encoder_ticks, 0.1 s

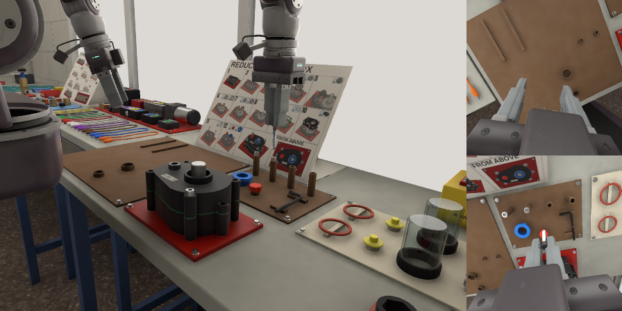R joints 0 34 14 80 -1 51 0, 528 -191 1041, 1 -1 -100, 1 -100 1, 11. L joints 9 -6 35 120 34 22 -76, 374 192 1047, 24 -17 -95, -59 -80 -1, 57. Torso joints 771. Base. Camera 13 -607 1168, 66 69 -30, 73 -69 3
2049,2436,2205,2963,2041,2628,2045,11,2152,1983,2443,3412,2437,2298,1178,57,771,0,0,2048

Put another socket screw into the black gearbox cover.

2013,2337,2245,3079,2043,2578,2079,0,2152,1983,2443,3411,2437,2298,1178,57,771,0,0,2048
